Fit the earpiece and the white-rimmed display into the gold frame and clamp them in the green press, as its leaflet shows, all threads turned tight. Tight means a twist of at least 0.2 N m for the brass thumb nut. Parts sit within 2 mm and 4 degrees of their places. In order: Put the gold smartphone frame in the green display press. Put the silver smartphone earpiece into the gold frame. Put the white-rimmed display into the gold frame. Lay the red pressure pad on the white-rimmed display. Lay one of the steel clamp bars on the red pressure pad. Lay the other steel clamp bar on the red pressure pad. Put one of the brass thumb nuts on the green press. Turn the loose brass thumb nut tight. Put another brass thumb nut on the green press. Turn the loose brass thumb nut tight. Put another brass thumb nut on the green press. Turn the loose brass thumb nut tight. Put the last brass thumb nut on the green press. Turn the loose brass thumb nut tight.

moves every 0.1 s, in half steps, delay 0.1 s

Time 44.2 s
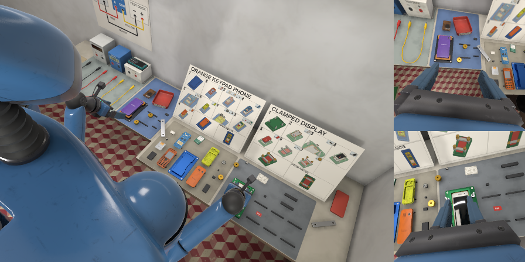C553 R567743357536574556584500446037e482722281 L423721438541577550578500437094e397723344

B509474499
B513462499
B517453499
B519447499
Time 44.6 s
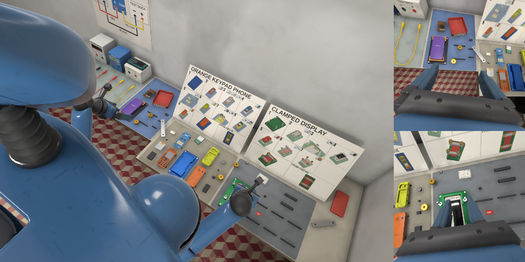C553 R580743354537574556584499446037e498722277 L436721435541576550578499437094e413723340

B519445499
B518448499
B517453499
B514461499
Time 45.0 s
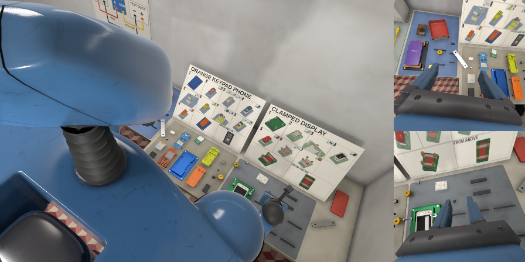C553 R606744347536574556584500446037e522722272 L463721429541577550577500437094e437723334

B510472499
B505486500
R492494501500500498500
R490494502
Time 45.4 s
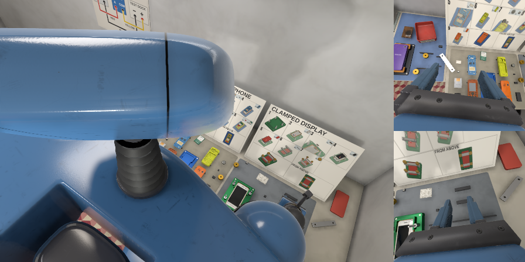C553 R617744345536574556584501446037e531722270 L475721426540577550577500437094e445723332

hold
hold
hold
hold
